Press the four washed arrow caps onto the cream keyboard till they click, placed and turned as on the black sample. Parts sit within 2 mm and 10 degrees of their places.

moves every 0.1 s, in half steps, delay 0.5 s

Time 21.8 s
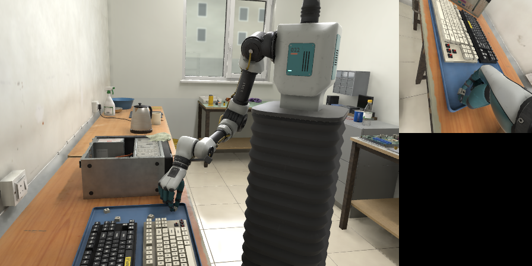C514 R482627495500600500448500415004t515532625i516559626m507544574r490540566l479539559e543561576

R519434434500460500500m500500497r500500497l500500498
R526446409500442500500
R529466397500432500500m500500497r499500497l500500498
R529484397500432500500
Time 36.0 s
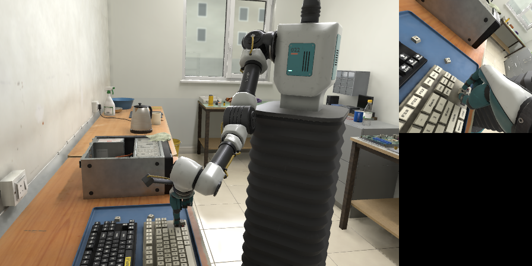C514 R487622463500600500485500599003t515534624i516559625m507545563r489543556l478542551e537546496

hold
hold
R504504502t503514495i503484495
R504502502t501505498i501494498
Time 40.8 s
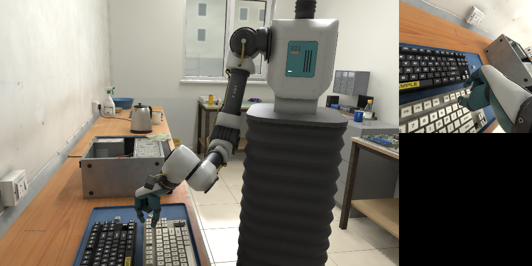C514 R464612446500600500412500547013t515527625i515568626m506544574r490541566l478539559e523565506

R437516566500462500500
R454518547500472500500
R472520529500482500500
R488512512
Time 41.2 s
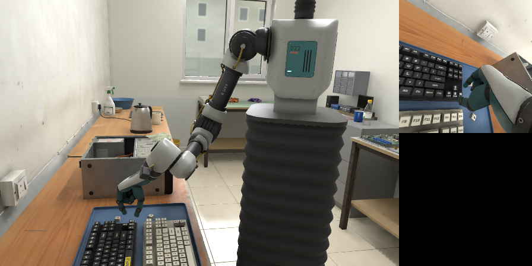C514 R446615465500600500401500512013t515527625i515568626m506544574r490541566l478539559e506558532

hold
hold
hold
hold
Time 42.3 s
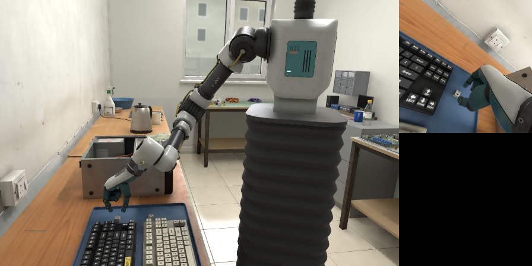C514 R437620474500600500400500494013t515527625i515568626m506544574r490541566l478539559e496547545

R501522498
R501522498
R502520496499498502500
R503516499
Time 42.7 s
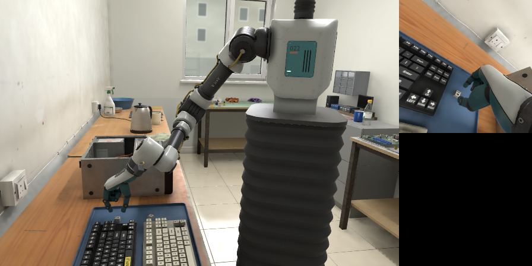C514 R437620474500600500400500493013t515527625i515568626m506544574r490541566l478539559e496548545

R503512499
R501506498
R501500498
hold
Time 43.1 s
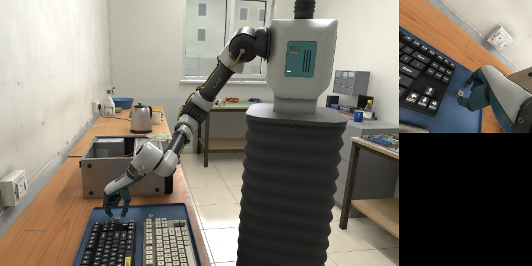C514 R437625474500600500400500492013t515527625i515568626m506544574r490541566l478539559e499550543

Ri500499500
hold
hold
Rt500506500i501493500
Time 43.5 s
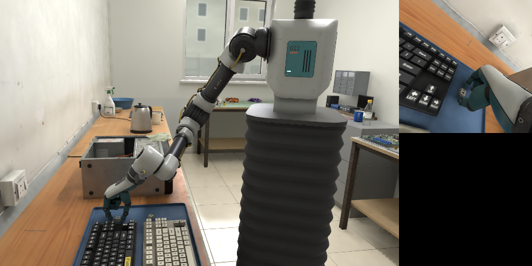C514 R437627474500600500400500492013t515527625i515567626m506544574r490541566l478539559e500551542

hold
Rt500507500i501493500
Rt500506500i501493500
Rt500503499i500497499
Rt500509497i501491497m500500499r500500499
Rt501516494i502485494m500500497r500500497l501500497
Rt502520492i504481492
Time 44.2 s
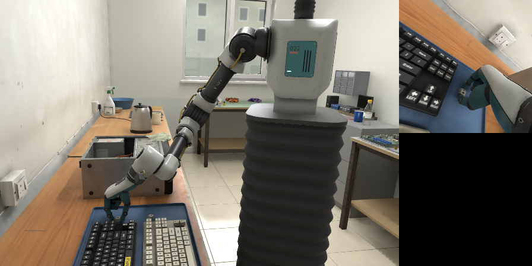C514 R437627474500600500400500492006t515531625i516561626m506544574r490541566l478539559e500551542

R503488497500496500500t502519493m500500497r500500497
R506468496500490500500t502520493i503481492m500500497r500500497l501501497
R516454494500474500500m500500497
R529454494502454501500t504520493m500500497r500501497l500501498
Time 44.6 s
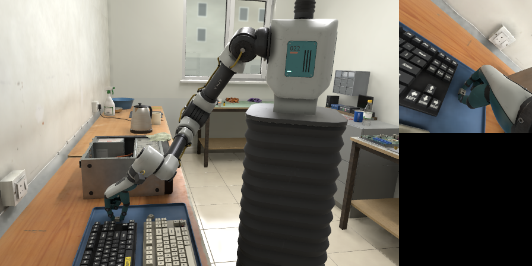C514 R437627474500600500400500492004t515533625i516559626m506544573r490541565l478539559e500551542

R540462490502438501500m500500497r500501497l500500498
R545470488501428498500
R546476486501424498500t505520494m500500497r500501497l500501498
R546480486501424498500
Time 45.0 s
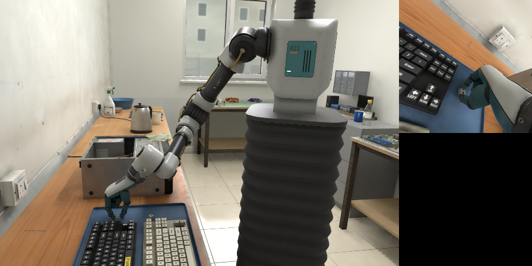C514 R437624473499600500401499487002t513534624i518558626m506544569r490540561l479539555e497548546

R546484486500424500500
R546486486498424499500t505520493i502482493m500501498r500501499l500501499
R546488486498424499500
R543490487501426498500
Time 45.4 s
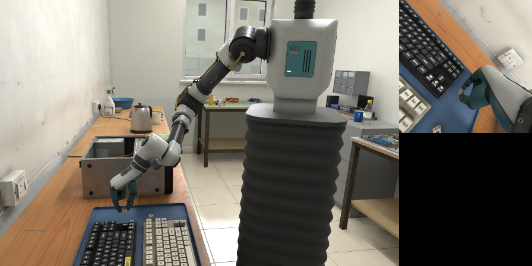C514 R445617472499600500415500447002t514534624i517558625m507544566r490541558l479540553e490536556

R541492488501432498500
R539492487500436500500
R536492488500440500500
R535492490500442500500
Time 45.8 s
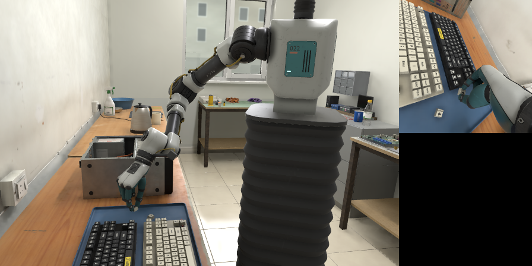C514 R454614469499600500453500412003t516534625i518558626m507545563r490542556l478542551e483526558

R535494490501442498500
R535494490501442498500
R541494488503436499500
R545494488502428501500
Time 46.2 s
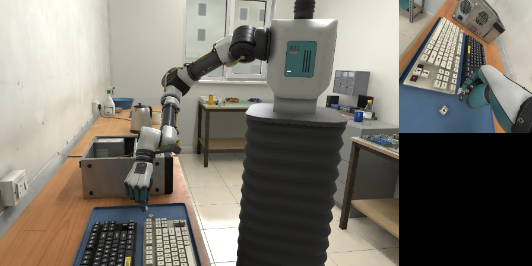C514 R463613467499600500503500400003t516534625i518559626m507545562r490543556l478542551e477519555

R549494485501424498500
R548496487501422498500
R548498487501424498500
R548500487500424500500
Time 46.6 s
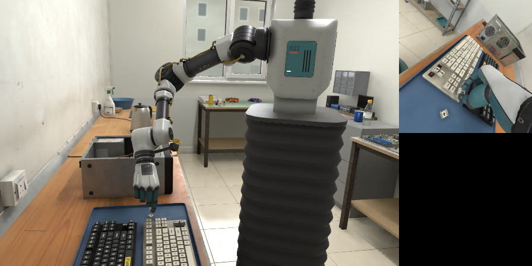C514 R468613465499600500537500407003t516534625i518559626m507545562r490543556l478542551e473517549

R546502486502422501500
R545504488502424501500
R543506487503430499500
R538508489502436501500
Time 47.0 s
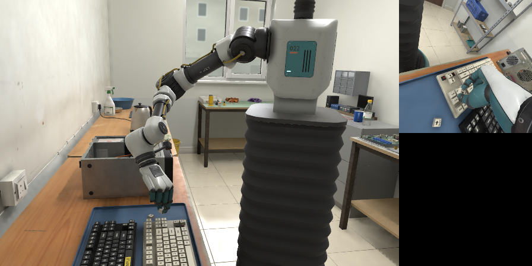C514 R479613463500600500582500443003t517534625i518559626m507545562r490543556l478542551e478531543

R530510492504450502500
R520510496504466502500
R512506499502484501500
R504502500502494501500
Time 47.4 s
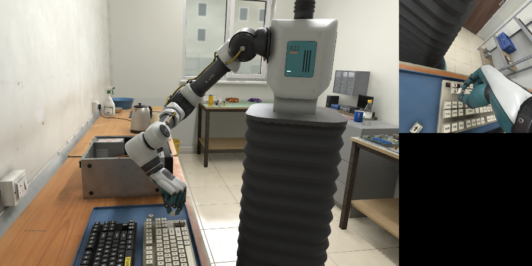C514 R488614460500600499600500491003t517534625i518559626m507545562r490543556l478542551e489548531

hold
R501498498t504520493
hold
R503502499
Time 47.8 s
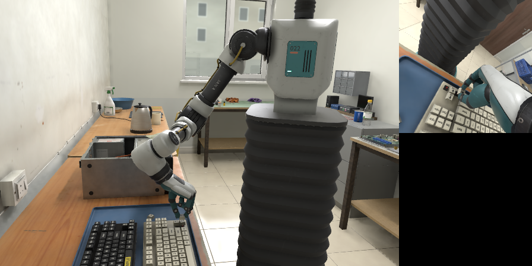C514 R492616459500600500599500516003t517534625i518559626m507545562r490543556l478542551e498555523

R503512499500502500500
R503518499
R501520498500502500500
R501516498499502502500
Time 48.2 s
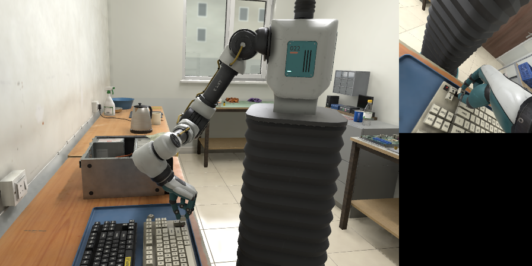C514 R492616459500600500598500517003t518534625i518559626m507545562r490543556l478542551e498556522

R503512499
R502510501
R502510501
R501512503
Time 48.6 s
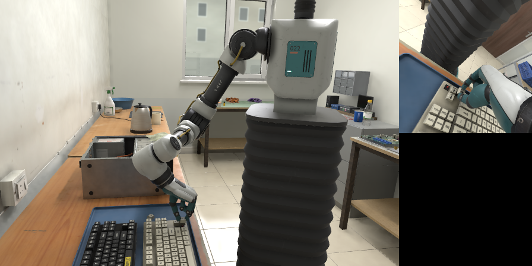C514 R492619459500600500599500517003t518534625i518559626m507545562r490543556l478542551e500557521

R501514503
R500510500
R502508501
R500508500
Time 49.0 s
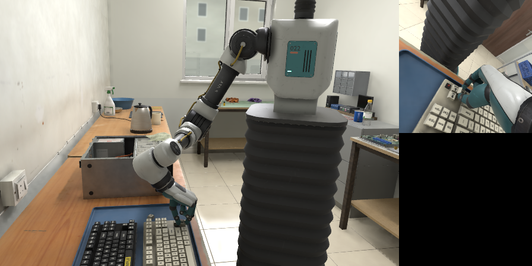C514 R492621458499600500599501516003t517534625i518559626m507545562r490543556l478542551e501557521

hold
hold
R500504500t502515495i501485495
R500502500t501505499i500495499
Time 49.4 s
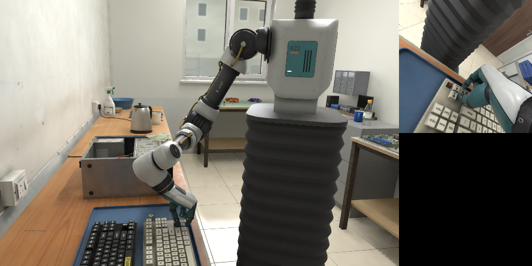C514 R492623458500600500599501516003t518534625i518559626m507545562r490543556l478542551e502558520

R502500501t500499500i500501500
R500496500500502500500t500497500i500503500
R497478501500508500500t500495500i500504500
R494460504500516500500t499493499i499507499m500499505r500500503l500498504
R486458511500534500500t498496499i498505499m500498507r500499504l500499503
R478468519500556500500i498502500m500499508r500498507l501498506
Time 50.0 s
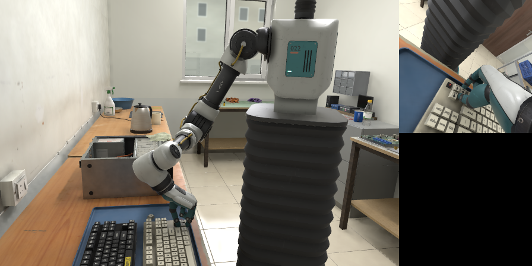C514 R492623459500600500599500516005t517533625i518560626m507545562r490543556l478542551e502558520

R471478524500570500500t499500500i499500500m500500506r500499504l501500503
R469484525498576499500m500500502r500501503l500500503
R468488523498578499500m500500502r500500502l500500502
R466492522498578499500m500500502
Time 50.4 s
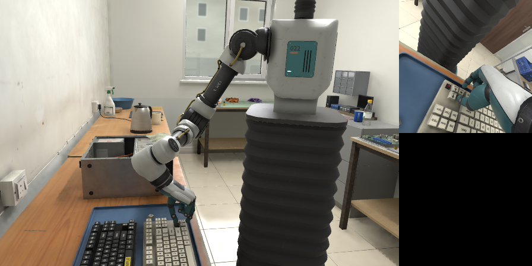C514 R490617460499600500600501499014t516526624i516568625m507543568r490542559l478540554e496554526

R466494522498578499500r500499502
R466496522499578502500l500500501
R469498521499572502500
R474500519499564502500
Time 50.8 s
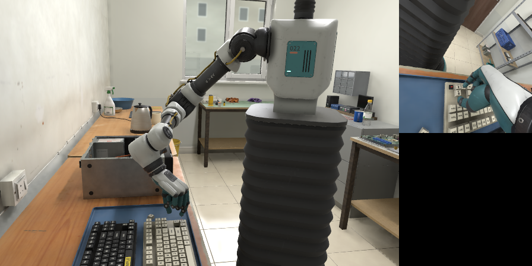C514 R484615465499600500590501456014t515526624i516567625m507543572r490542564l478540558e482536542

R477502518498560499500
R477502516498556499500
R477502516499554502500
R478502514499554502500
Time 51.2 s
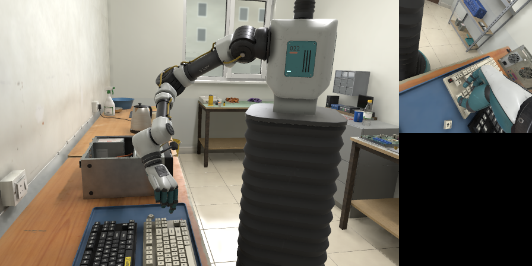C514 R476614470499600501551501414014t515526624i516567625m507543574r490541565l478540559e473517550

R479504517499556502500
R478506519499558502500
R477510518500560500500
R473512516500562500500
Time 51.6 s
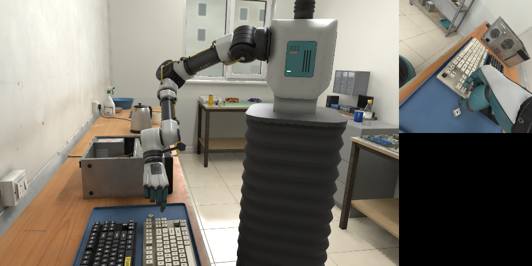C514 R471615473500600500515500401014t515526624i516567625m507543574r490541565l478540559e476515556

R476514513499552502500
R485516509499538502500
R494512504500522500500
R498504499
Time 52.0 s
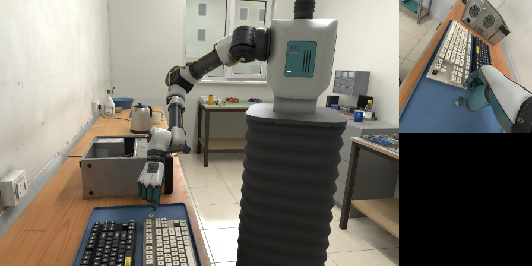C514 R467617477500600500481500402014t515526624i516567625m507543574r490541565l478540559e485521563

hold
hold
R501506498
R501514498500496500500
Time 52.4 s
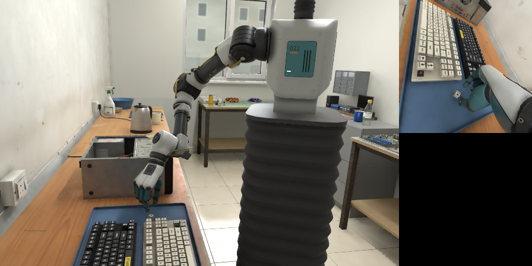C514 R464620479500600500454500411014t515526624i516567625m507543574r490541565l478540559e492528565

R501522498
R501522498499496502500
R503522497
R503516497
R502510496
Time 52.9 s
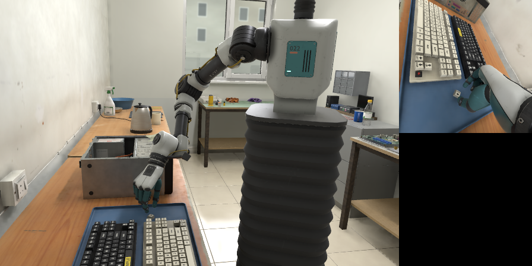C514 R464621479500600500454500411014t515526624i516567625m507543574r490541565l478540559e493530565

R500506500
hold
hold
Ri499499500
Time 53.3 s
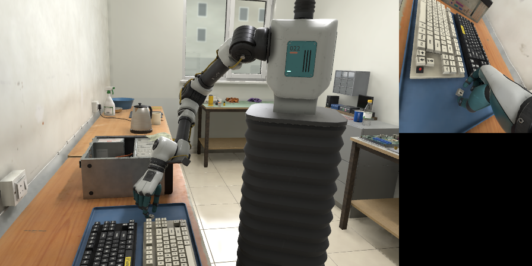C514 R464626479500600499456499410014t515526624i516567625m507543574r490541565l478540559e498535564

hold
hold
Rt499504500i500495500
hold
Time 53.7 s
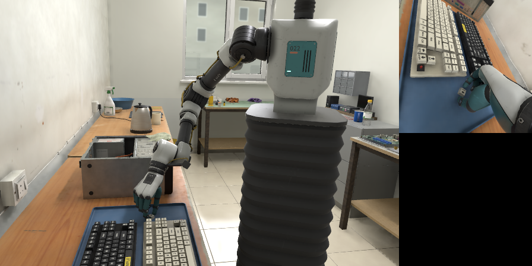C514 R464627479499600499456499410014t515527624i515567625m507543574r490541565l478540559e498536564

Rt500504500i501494500
Rt500504500i501493500
Rt500504500i501493499
Rt500504500i501492499
hold
Rt501510497i502488496m500500498r500500499l501500499
Rt502517494i503482493m500500497r500500497l501500497
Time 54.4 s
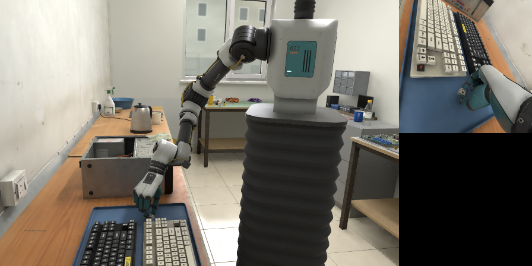C514 R464627479499600499456499410007t515531624i515563626m507543574r490541565l478540559e498536564

Rt502519493i503480492m500500497
R503486497503496499500t502518493i503481492m500500497r500500497l501500498
R503466497502492501500m500500497r500500497l500500498
R510450492500476500500m500500497l500500498
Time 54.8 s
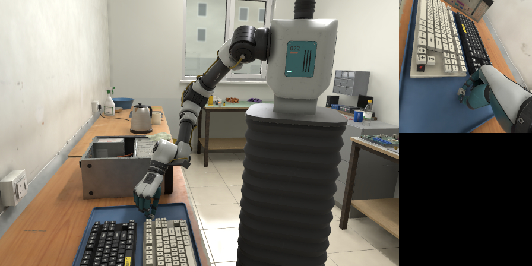C514 R464627479499600499456499410004t515533625i516559626m507543573r490541565l478540559e498536564

R520448489500456500500t502518494i503482493m500500497r500500497l500500498
R528456486501440498500
R530468487500434500500i503483493m500500497r500501497l500501498
R528478486500436500500
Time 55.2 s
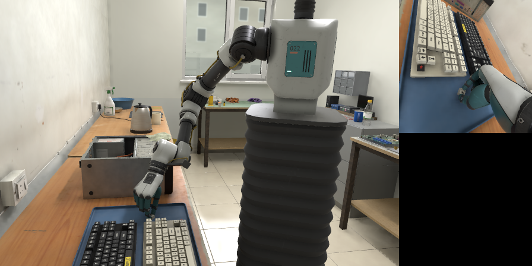C514 R464626479500600500457500410003t515533624i516558626m507544570r490540562l479540556e496533565

R525484487500444500500
R522486490501452498500m500501498r499501499l500501499
R521488492503458499500
R519488493502458501500
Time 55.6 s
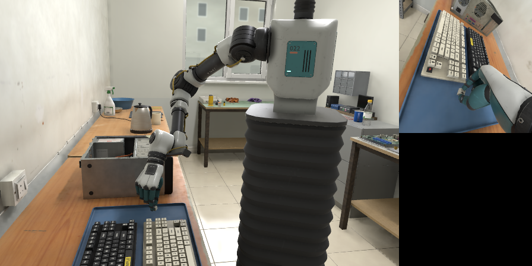C514 R468617477500600500493500400003t515533624i516558626m507544566r490541558l479540553e482519562

R519490491500458500500r500501499
R521490492500458500500
R524492491501458498500
R529492489503446499500
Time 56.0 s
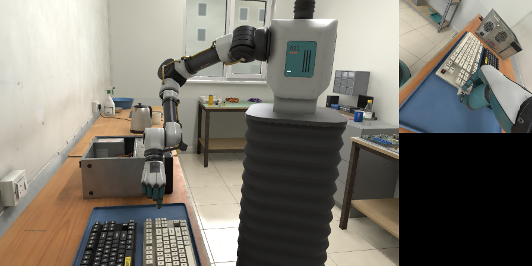C514 R472615475500600500524500403003t515533624i516558625m507545564r490542557l478541552e472509554

R533492484501434498500
R535494485500426500500
R535496485500424500500
R533500486502422501500
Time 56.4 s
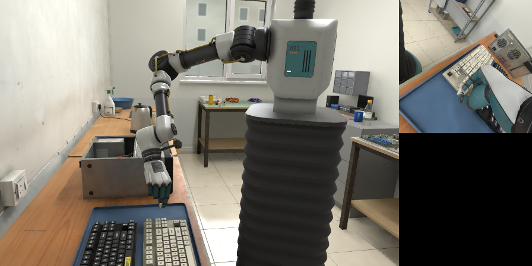C514 R476613474499600500554500416004t515533624i516558625m507545563r490543556l478542551e467506547

R533502484502424501500
R533506486502428501500t503519493
R530508487502434501500
R522510490502446501500
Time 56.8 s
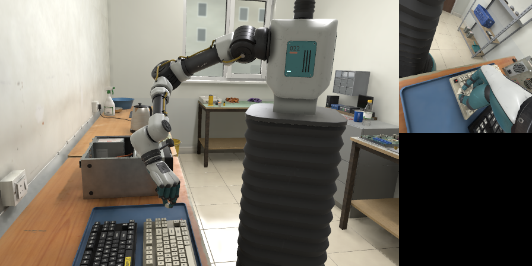C514 R482613471500600499587500451004t515533624i516558625m507545563r490543556l478542551e474522547

R516514494502462501500
R510510498504480502500
R504504500
R500498500502498501500
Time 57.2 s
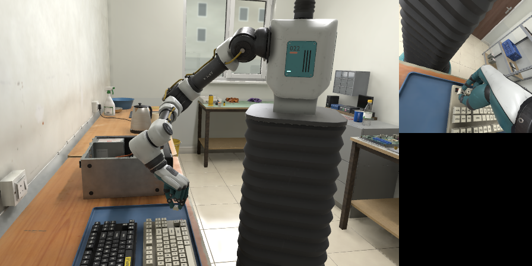C514 R488614469500600499600500499003t515533624i516558626m507545563r490543556l478542551e486543538

hold
R503498499
R503502499
R503510499500502500500
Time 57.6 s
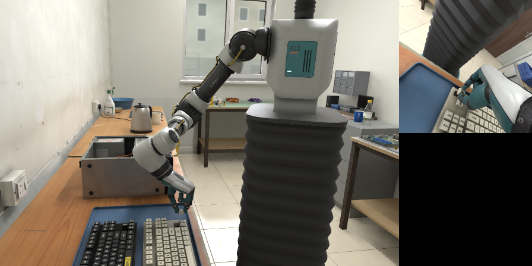C514 R491616468500600500599500517003t515533624i516558626m507545563r490543556l478542551e493550532

R503518499
R503520499500504500500
R503518499
R503514499
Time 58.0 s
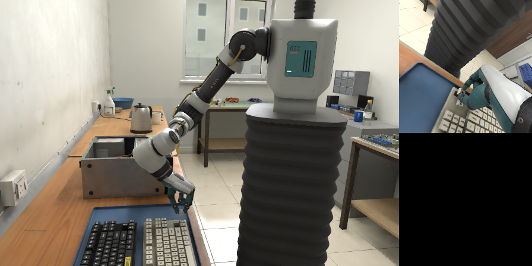C514 R490616468500600500599500517003t515533624i516558626m507545563r490543556l478542551e493551532

R503512499
R500508500
R501508498
R501506498
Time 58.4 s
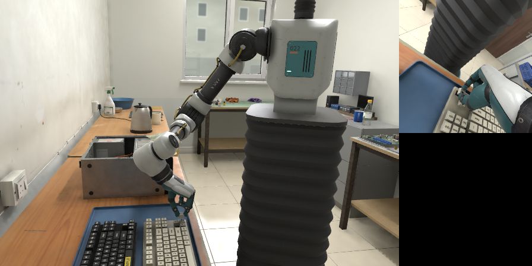C514 R491620468500600500599500515003t515533624i516558626m507545563r490543556l478542551e496552531

R503508499t502517494
R502510501
R502510501
hold
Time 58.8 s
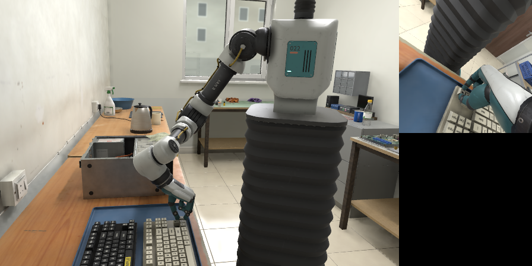C514 R491623468500600500599500515003t515534624i516559626m507545563r490543556l478542551e497553530

hold
R500506500t501511497i502489497
R500504500t500502500i500498500
R500500500t500498500i500502500
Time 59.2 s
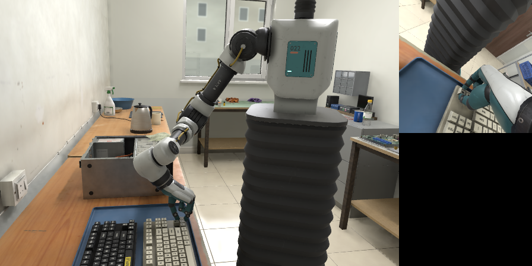C514 R491623468500600500599500515003t515533624i516558625m507545563r490543556l478542551e497554529

R500496500t500496500i500503499
R501476498t500492500i499509499m500500502r500499501l500499501
R503452497496498500500t500484500i499519499m500500504r500497503l500499504
R510426487480494495500t500488500i500515500m500500505r500498506l500499503
R520412476463490490500i500507500m499500506l501498503
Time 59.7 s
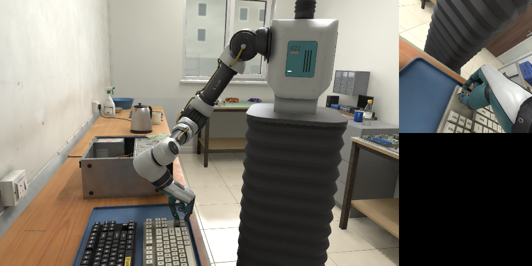C514 R491623468500600500599500515005t515532624i516560626m507545563r490543556l478542551e497554529

R528418462448486483500m499500505r500500503l501498503
R533436456437484480500m500499505r500500502l501499503
R534456449431482478500r500500502
R534468449431482478500r500500502l500500502
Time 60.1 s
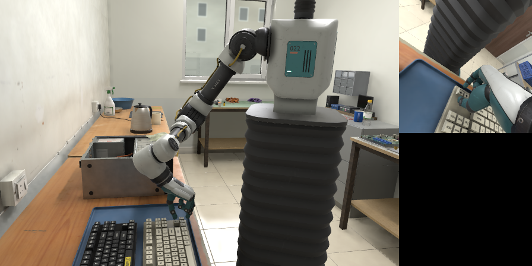C514 R491618467500600498599500516025t515520624i515574625m507545566r490540558l478540554e492549534

R531478450435484479500r500500502
R527484455440486482500r500500502
R521490463453488487500
R516494474468492492500
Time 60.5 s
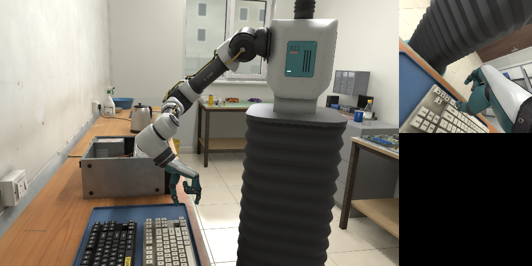C514 R497602457515589458596497528029t515516624i515577625m506544573r490540564l479539558e479533541

R510496487483496494500
hold
hold
hold
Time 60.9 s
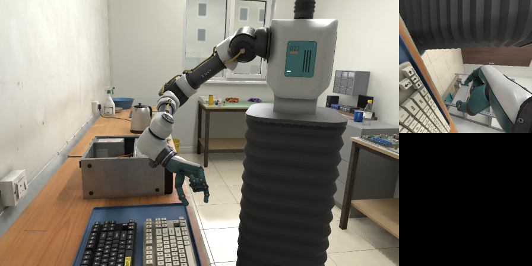C514 R503598448529566431593499538029t515516624i515577625m507544574r490540566l478539559e479533542

hold
hold
hold
hold
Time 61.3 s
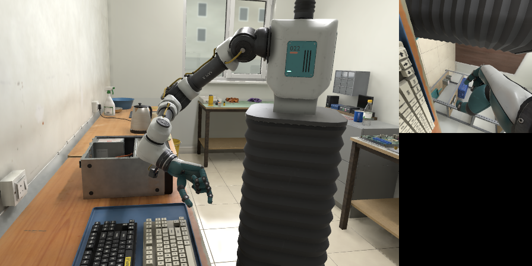C514 R504597446533557425592500540029t515516624i515577625m507544574r490540566l478539559e480535541

hold
hold
hold
hold
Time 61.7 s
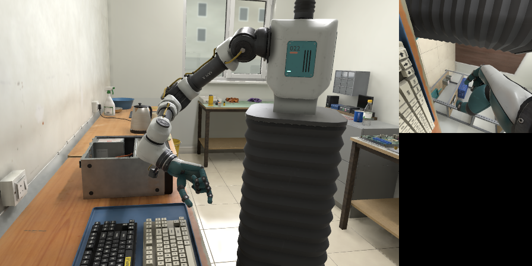C514 R504597446533557425592500540029t515516624i515577625m507544574r490540566l478539559e480535541

hold
hold
hold
hold
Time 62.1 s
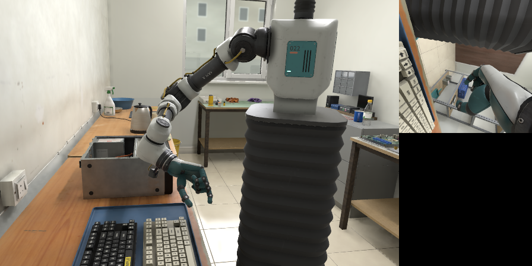C514 R504597446533557425592500540029t515516624i515577625m507544574r490540566l478539559e480535541

done
